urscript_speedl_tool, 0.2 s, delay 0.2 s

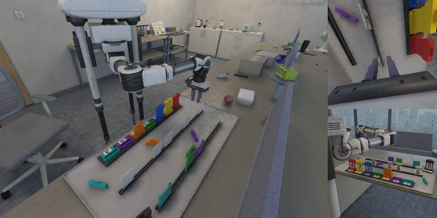R 191 437 741, -1 100 0, -79 -1 62, 26. Base. Camera 567, 1 56 83, 100 -2 0

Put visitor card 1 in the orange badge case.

speedl(in_tool([-0.062, -0.025, 0.039, 0.00, 0.00, 0.00]), a=5)
rq_move(195)
set_base([0.000, 0.000, 0.00])
